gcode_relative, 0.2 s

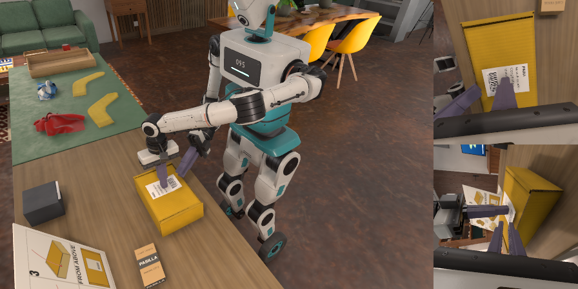R 464 53 103, 86 40 -31, -33 0 -94, 13. L 538 52 86, 0 0 -100, 100 -7 0, 0. Base. Camera 805 728 818, -47 -63 -62, -80 60 0

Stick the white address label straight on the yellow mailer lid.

T1 G91 G1 X-17.9 Y8.0 Z7.5 A0.1 B-0.1 C5.0 S13.3
T2 G91 G1 X0.5 Y-0.1 Z7.7
